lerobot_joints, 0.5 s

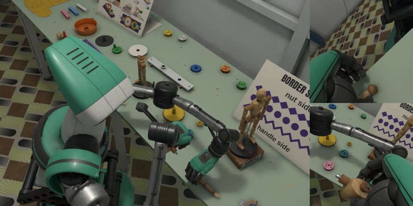R joints 107 50 -37 116 112 -101 36, 392 -117 292, -25 14 -96, 71 69 -9, 29, tips 15 24 124, 20 68 126, 4 68 125, -12 61 122, -28 63 109. L joints 100 0 -72 55 110 -103 -91, 516 -85 38, 1 0 -100, 88 48 0, 37, tips 15 -20 124, 21 -73 125, 4 -73 125, -13 -73 122, -27 -77 109. Torso joints 106. Base. Camera 362 -709 1126, -1 67 -74, 100 1 0
{"right_j1.pos": 106.9, "right_j2.pos": 50.4, "right_j3.pos": -36.5, "right_j4.pos": 116.2, "right_j5.pos": 111.8, "right_j6.pos": -101.0, "right_j7.pos": 35.9, "right_grip.pos": 30, "right_thumb_x.pos": 14.7, "right_thumb_y.pos": 23.9, "right_thumb_z.pos": 123.9, "right_index_x.pos": 20.3, "right_index_y.pos": 68.2, "right_index_z.pos": 125.8, "right_middle_x.pos": 4.1, "right_middle_y.pos": 67.9, "right_middle_z.pos": 125.1, "right_ring_x.pos": -12.2, "right_ring_y.pos": 60.6, "right_ring_z.pos": 121.5, "right_little_x.pos": -27.9, "right_little_y.pos": 63.0, "right_little_z.pos": 109.0, "left_j1.pos": 100.4, "left_j2.pos": -0.1, "left_j3.pos": -72.0, "left_j4.pos": 55.0, "left_j5.pos": 109.8, "left_j6.pos": -102.7, "left_j7.pos": -91.5, "left_grip.pos": 39, "left_thumb_x.pos": 15.0, "left_thumb_y.pos": -20.4, "left_thumb_z.pos": 124.4, "left_index_x.pos": 21.1, "left_index_y.pos": -72.7, "left_index_z.pos": 125.5, "left_middle_x.pos": 4.0, "left_middle_y.pos": -72.9, "left_middle_z.pos": 125.4, "left_ring_x.pos": -12.6, "left_ring_y.pos": -73.1, "left_ring_z.pos": 121.9, "left_little_x.pos": -27.3, "left_little_y.pos": -77.2, "left_little_z.pos": 108.9, "t1.pos": 105.7, "forward.pos": 0.0, "left.pos": 0.0, "turn_left.pos": 0.0}

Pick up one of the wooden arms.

{"right_j1.pos": 106.9, "right_j2.pos": 50.4, "right_j3.pos": -36.5, "right_j4.pos": 116.2, "right_j5.pos": 111.8, "right_j6.pos": -101.1, "right_j7.pos": 35.9, "right_grip.pos": 15, "right_thumb_x.pos": 16.4, "right_thumb_y.pos": 58.0, "right_thumb_z.pos": 110.9, "right_index_x.pos": 19.8, "right_index_y.pos": 44.3, "right_index_z.pos": 117.8, "right_middle_x.pos": 4.4, "right_middle_y.pos": 56.1, "right_middle_z.pos": 120.4, "right_ring_x.pos": -11.9, "right_ring_y.pos": 58.5, "right_ring_z.pos": 120.9, "right_little_x.pos": -27.8, "right_little_y.pos": 63.0, "right_little_z.pos": 109.0, "left_j1.pos": 98.1, "left_j2.pos": 0.3, "left_j3.pos": -72.7, "left_j4.pos": 55.2, "left_j5.pos": 108.3, "left_j6.pos": -101.1, "left_j7.pos": -92.5, "left_grip.pos": 32, "left_thumb_x.pos": 15.0, "left_thumb_y.pos": -25.4, "left_thumb_z.pos": 124.0, "left_index_x.pos": 21.1, "left_index_y.pos": -68.5, "left_index_z.pos": 125.4, "left_middle_x.pos": 3.9, "left_middle_y.pos": -69.4, "left_middle_z.pos": 124.9, "left_ring_x.pos": -12.5, "left_ring_y.pos": -70.4, "left_ring_z.pos": 121.9, "left_little_x.pos": -27.3, "left_little_y.pos": -72.8, "left_little_z.pos": 108.9, "t1.pos": 105.8, "forward.pos": 0.0, "left.pos": 0.0, "turn_left.pos": 0.0}
